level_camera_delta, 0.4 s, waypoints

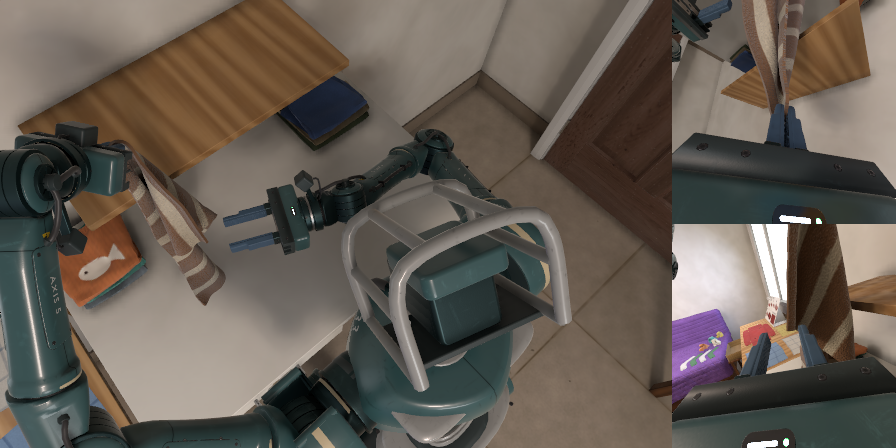R -170 767 349, -95 -3 -31, -31 -1 95, 40. L -295 550 371, 1 74 67, -98 -13 16, 3. Base. Camera 1891, 1 90 43, 100 -1 0

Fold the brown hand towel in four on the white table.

R470500491 L500500500500500500497 B500500500
